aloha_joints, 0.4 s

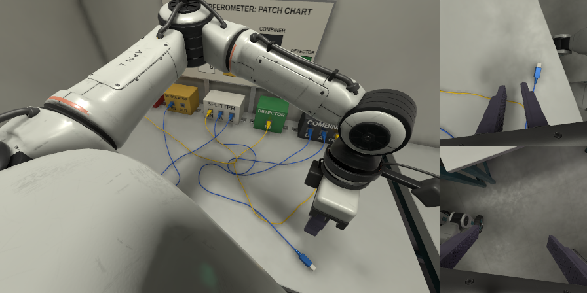R joints 30 122 -23 100 119 -96 -3, 283 -543 233, 0 0 -100, 0 -100 0, 128. L joints 104 23 -101 111 99 -75 8, 379 26 70, 3 -9 -100, -98 -20 -1, 27. Torso joints 362. Base. Head 45 45. Camera 127 57 453, 50 50 -71, 71 -71 0
[1.816, 0.395, -1.762, 1.945, 1.729, -1.315, 0.147, 0.21, 0.524, 2.130, -0.395, 1.742, 2.077, -1.670, -0.057, 1.00, 0.362, 0.000, 0.000, 0.000, 0.787, 0.787]

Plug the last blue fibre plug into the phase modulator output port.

[1.790, 0.282, -1.757, 2.011, 1.709, -1.321, 0.013, 0.21, 0.525, 2.130, -0.395, 1.743, 2.077, -1.670, -0.056, 1.00, 0.362, 0.000, 0.000, 0.000, 0.787, 0.787]
